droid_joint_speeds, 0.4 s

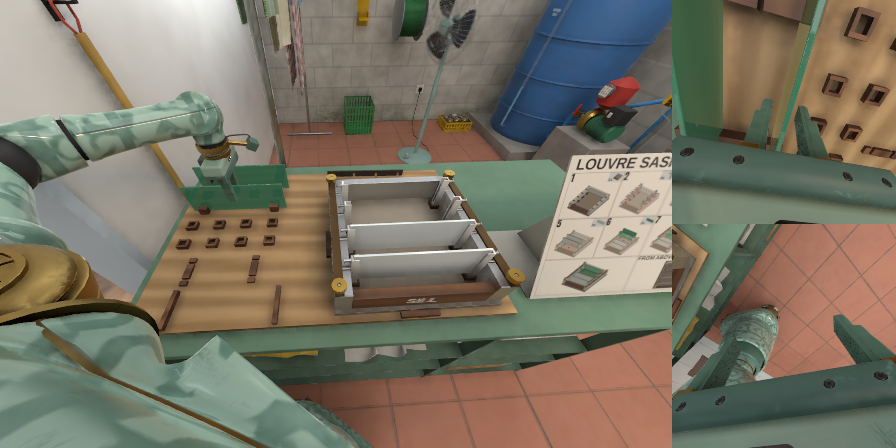R joints 161 72 -121 117 165 -133 93, 401 -363 1058, -1 -1 -100, -1 -100 1, 110. L joints 82 85 -75 96 119 -101 -13, 445 526 835, 0 0 -100, -82 -57 0, 28. Torso joints 212. Base. Head 32 49. Camera 190 41 1242, 56 34 -75, 52 -85 0

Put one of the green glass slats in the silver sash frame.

[0.00, 0.00, 0.00, 0.00, 0.00, 0.00, 0.00, 0.00, -0.01, 0.01, 0.00, 0.00, 0.01, 0.03, -0.03, 1.00, 0.000, 0.000, 0.000, 0.000, 0.00, 0.00]
